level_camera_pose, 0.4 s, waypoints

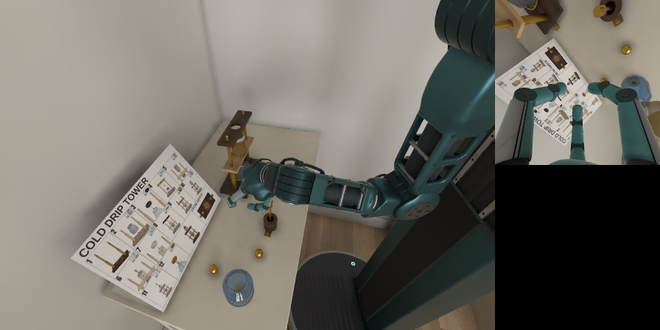R -48 516 392, -47 86 17, 4 22 -98, 41, tips 0 -29 152, 24 14 152, -25 14 152. Base. Camera 1474, -5 70 71, 100 7 0
R488629348453586517504522402041t500500500i500500500m500500500 B500500500

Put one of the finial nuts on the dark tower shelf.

R495654334499600500518500402042t500499500i501500500m499501500
